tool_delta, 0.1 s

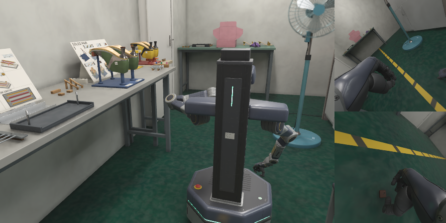R 711 1164 1768, 0 100 1, -41 -1 91, 21, tips 17 22 107, 17 72 107, 6 44 74, -10 40 66, -21 39 60. L 403 594 1742, 19 95 24, -56 31 -77, 0, tips 15 -41 123, 24 -50 125, 6 -49 125, -10 -41 60, -22 -40 55. Base. Camera 1203, -1 32 95, 100 3 0

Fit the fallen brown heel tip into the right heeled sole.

R501500502501500481499t500499500m500499500r500500500l500500499 L500500500t500497499i499502500m500501499r500500500l500500500 B500500500
